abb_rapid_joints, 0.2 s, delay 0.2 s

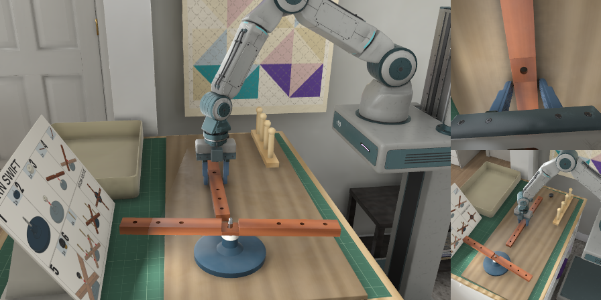R joints 3 55 15 96 -23 32 -62, 593 80 825, 0 1 -100, -100 3 0, 46. Torso joints 585. Base. Camera 734 1203 1418, -14 -91 -40, -99 14 1
MoveAbsJ [2.8,54.7,15.5,96.1,-23.2,32.1,-62.0], vmax, fine, tool0;
g_MoveTo 45.8;
Set_torso [584.7];
Set_base [0.0,0.0,0.0];

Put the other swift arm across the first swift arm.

MoveAbsJ [3.0,53.2,15.9,96.6,-22.9,33.0,-62.1], vmax, fine, tool0;
g_MoveTo 0.3;
